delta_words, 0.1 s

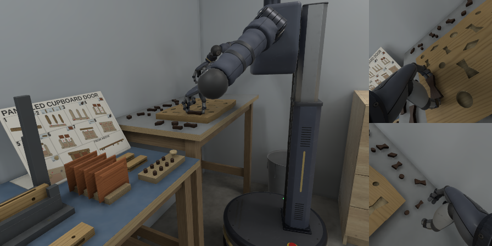R 105 160 1600, 0 100 0, -96 0 30, 50, tips 15 14 124, 23 80 125, 6 79 125, -10 40 66, -21 39 60. L 40 247 1095, -2 100 1, 88 3 -47, 66, tips 15 -7 124, 24 -88 126, 6 -88 125, -10 -42 56, -22 -42 51. Base. Camera 1133, -1 27 96, 100 5 0

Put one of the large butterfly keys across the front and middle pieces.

R right 0 open 1t500500500i500500500m500500500r500500501l500500500 L left 1 down 3 near 1 close 15t500488500i500504500m500507499r500501500l500500500 B500500500
